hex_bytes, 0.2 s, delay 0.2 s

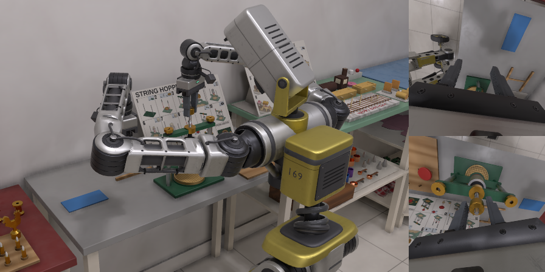R -31 578 1456, 0 100 0, -47 0 -88, 37. L -226 623 1237, 0 100 0, -61 0 79, 59. Base. Camera 854, 1 42 91, 100 -3 0

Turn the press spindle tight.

8037FA8017FF7FF7B9AA6800800800800800800772800800800
